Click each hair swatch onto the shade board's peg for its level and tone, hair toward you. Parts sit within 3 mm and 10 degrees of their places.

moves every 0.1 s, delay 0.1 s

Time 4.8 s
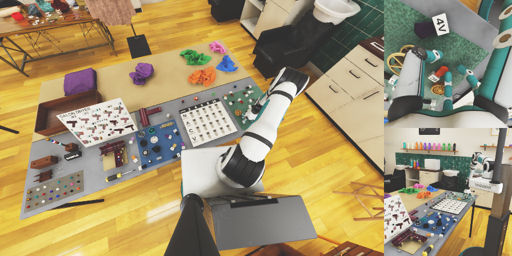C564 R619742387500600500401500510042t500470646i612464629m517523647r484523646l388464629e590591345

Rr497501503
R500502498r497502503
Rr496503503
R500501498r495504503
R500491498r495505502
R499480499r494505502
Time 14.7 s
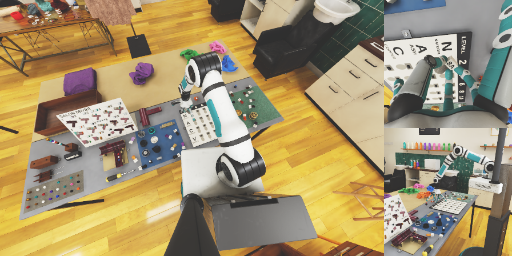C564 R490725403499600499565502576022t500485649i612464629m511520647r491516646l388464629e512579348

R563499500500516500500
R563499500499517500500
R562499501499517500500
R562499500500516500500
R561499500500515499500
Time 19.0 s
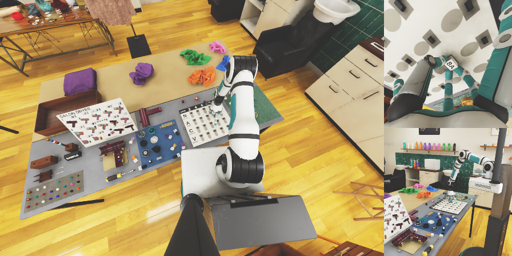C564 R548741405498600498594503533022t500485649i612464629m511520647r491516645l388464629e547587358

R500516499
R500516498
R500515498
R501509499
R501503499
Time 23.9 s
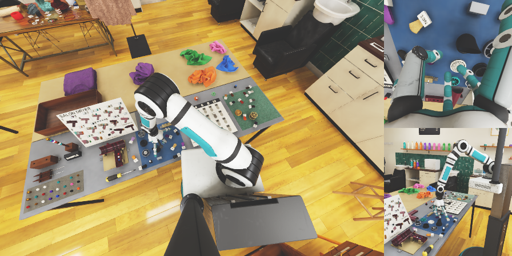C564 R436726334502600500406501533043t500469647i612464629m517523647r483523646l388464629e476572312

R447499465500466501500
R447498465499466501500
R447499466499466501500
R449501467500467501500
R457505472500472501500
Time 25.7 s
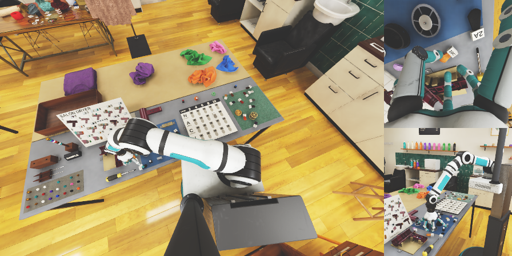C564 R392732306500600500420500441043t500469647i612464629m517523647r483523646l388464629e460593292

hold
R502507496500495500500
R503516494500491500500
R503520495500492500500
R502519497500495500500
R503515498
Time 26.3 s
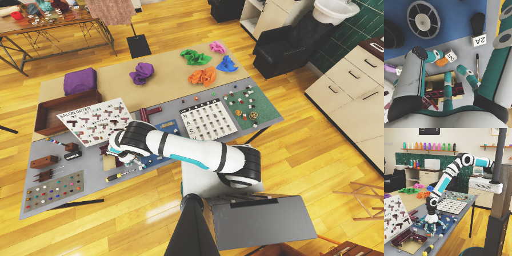C564 R392738304500600500425500433043t500469647i612464629m517523647r483523646l388464629e459598291

R502510499500499501500
R501505500
R501503500
hold
hold
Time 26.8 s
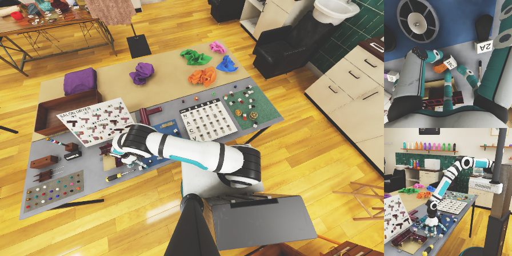C564 R393743304500600500427500432043t500469647i612464629m517523647r483523646l388464629e458602291

hold
Rt500513502m495493501r506493501
Rt500519498m492488497r509489497
Rt500521495m491488495r509488495
Rt500526488m490486492r510486492
Rt500526487m489484490r509486491
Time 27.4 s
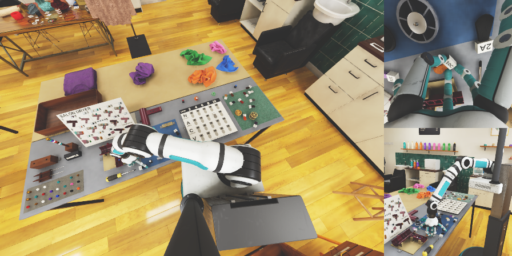C564 R393743304500600500427500432025t500481648i612464629m513518647r489516646l388464629e458602291

Rr509485490
Rt500527485
Rt500527484m491482490
Rr508483490
hold
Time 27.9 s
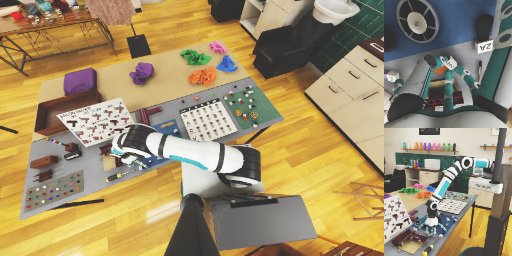C564 R393743304500600500427500432023t500486648i612464629m512521647r490518646l388464629e458602291

hold
R501494499
R502486500
R504477501500502500500
R509471504500505500500
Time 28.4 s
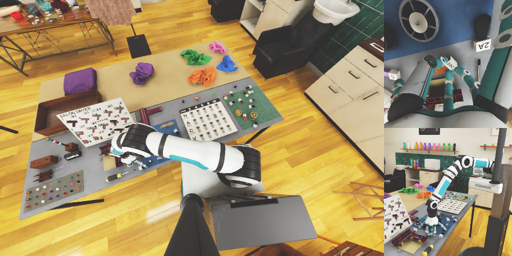C564 R393741304500600500427500432023t500487648i612464629m512521648r490518646l388464629e459600291

R524471511500513500500
R539476519500521500500
R550485524500528499500
R557493528499533499500
R561498529500535500500
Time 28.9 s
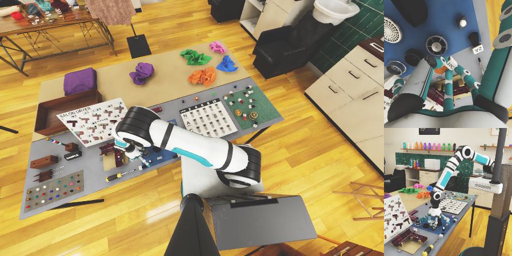C564 R408728311500600500410500456023t500487648i612464629m512522648r490518646l388464629e464581296

R561499530500535500500
R561500529500534500500
R561500529500534499500
R561499529500535499500
R560499529500535500500
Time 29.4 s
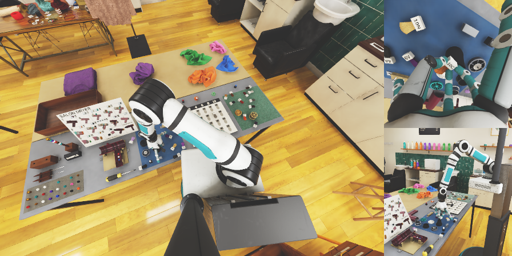C564 R440728328499600500402499521023t500487648i612464629m512522648r490518646l388463629e475571310

R561499529500534500500
R561499529500534500500
R561500529500535499500
R560499530501535499500
R558499533501534500500
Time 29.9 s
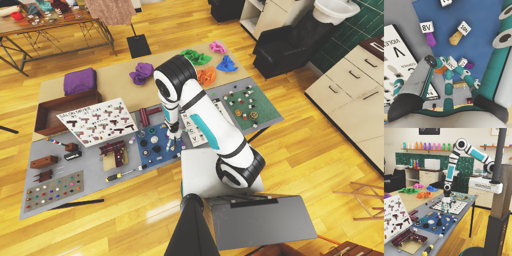C564 R472728344499600500436500577023t500487648i612464629m512522648r490518646l388464629e491567327

R557499535500534500500
R558499534500534500500
R560499530501534500500
R562500525501534499500
R564500522500534499500
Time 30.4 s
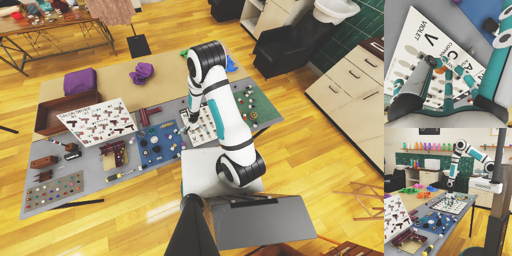C564 R504728362498600501495499600023t500487648i612464629m512522648r490518646l388464629e514566342

R563499523500534500500
R562499527501534500500
R561499529501534499500
R561499529500535499500
R561500529500535499500
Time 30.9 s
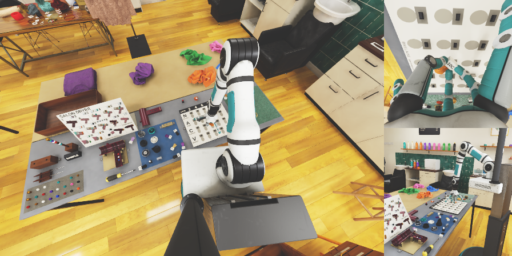C564 R537728376499600502557499582023t500487648i612464629m512522648r490518646l388464629e539567349

R559500528501533499500
R551500525501528499500
R540501520500523499500
R526503512500516499500
R516503507501509500500
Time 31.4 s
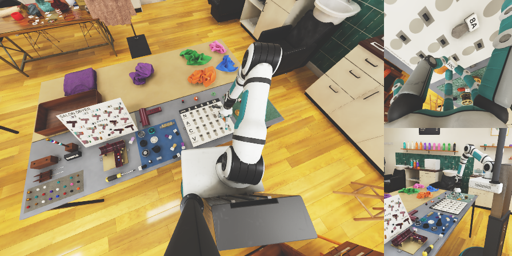C564 R563729389501600501591499542023t500487648i612464629m512522648r490518646l388464629e557572350

R507502503501504500500
R502500500
hold
hold
hold
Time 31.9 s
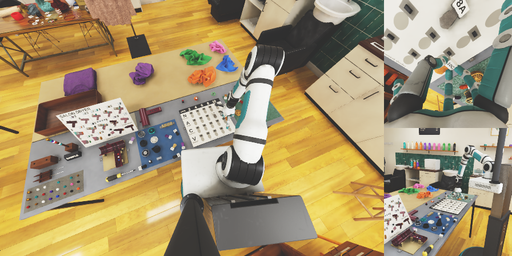C564 R569730392501600502595499530023t500487648i612464629m512522648r490518646l388464629e560574351

hold
hold
R499499499
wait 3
R499507499500500499500
R499515499500500498500
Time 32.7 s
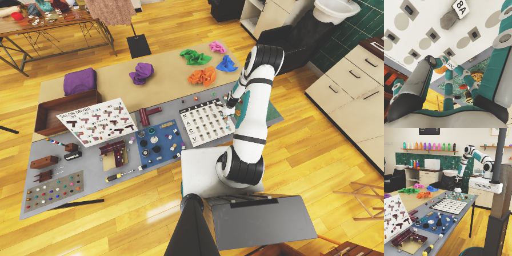C564 R569730392501600502595498530023t500487648i612464629m512522648r490518646l388464629e560574351

R499517499500500498500
R500514499
R500510498500500499500
R500506499
R500504499
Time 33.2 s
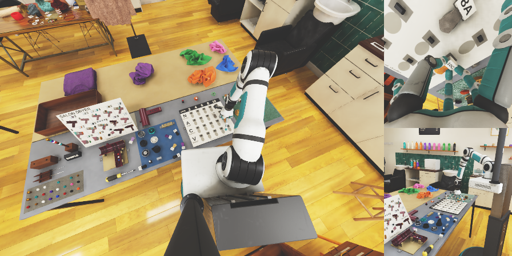C564 R569738392504600501595496530023t500487648i612464629m512522648r490518646l388464629e559580354

R500505499
R500507499
R500509499
R500513499
R500517499
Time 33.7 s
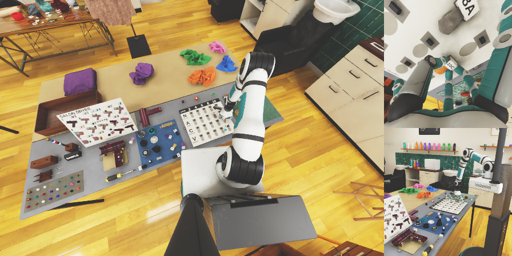C564 R569740393504600502595495530023t500487648i612464629m511522648r490518646l388464629e559583355

R500517499
R500514499
R500508499
R500502499
R501499499
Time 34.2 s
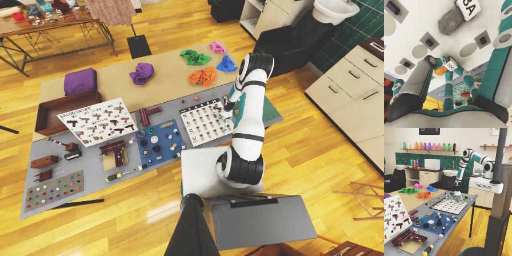C564 R569741393505600502595495530023t500487648i612464629m511522647r490518645l388464629e559583356

R501497499
R500497499
R500497499
hold
hold
Rt500497497m502503500r495507499
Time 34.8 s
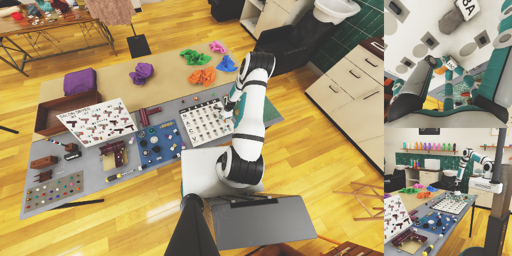C564 R568740392504600502595495530023t500486648i612464629m511522647r490518646l388464629e559582354

Rt500488498m503505500
Rt500488498m504505500r495507499
Rt500487497r495508500
Rt500487500m502499500r497502501
Rt500493501m501497499r499499501
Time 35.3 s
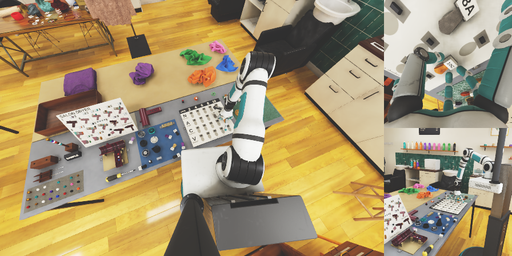C564 R568740392504600502595495530043t500473645i612464629m515527648r484526645l388464629e559582355

Rt500498502m501497499r500497502
hold
Rm501499500
Rt500501500r500499500
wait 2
R500494499
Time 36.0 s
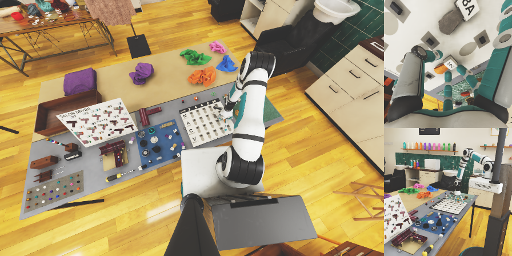C564 R568740392504600502595496530043t500469646i612464629m516524647r484523647l388464629e559582355

R500487499500499500500
R495480498500495500500
R489477496500489500500
R477480494500478500500
R466486491500467501500
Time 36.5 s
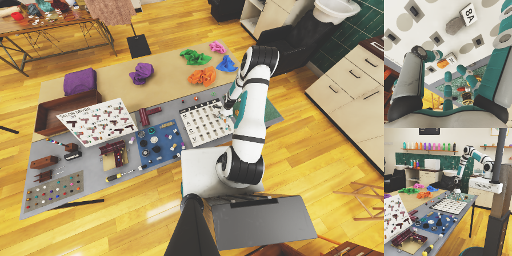C564 R565731391504600502591495542043t500469646i612464629m517523647r484523647l388464629e557575352

R457492489500459501500
R453496487499455501500
R452498487499453500500
R452499487500453500500
R452499487500453501500
